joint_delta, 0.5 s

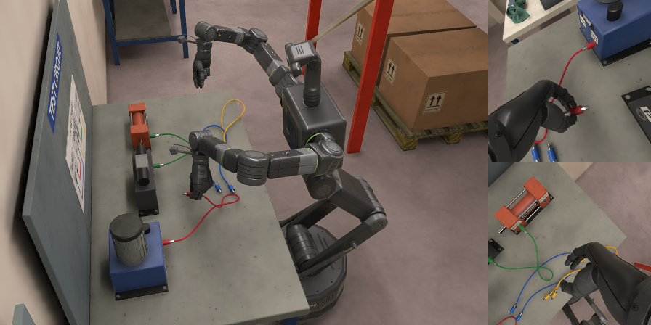R joints 137 76 -102 104 -71 105 -65, 392 -353 1112, 3 69 -73, 19 -72 -67, 32, tips 15 23 124, 24 70 126, 6 70 126, -10 41 66, -21 39 59. L joints 115 22 -112 96 -87 93 -9, 505 115 938, 23 -24 -94, 9 -96 27, 11, tips 13 -32 124, 24 -58 125, 7 -58 126, -11 -43 56, -22 -42 50. Torso joints 247. Base. Camera 619 1408 2264, -17 -72 -67, -97 22 1

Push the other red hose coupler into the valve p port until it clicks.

R500500500501500500502499t500499500i499500500m499500500r500500500l500500500 L485454525493497481493489t506480493i498509497m499511495r500500500l500500500 B500500500
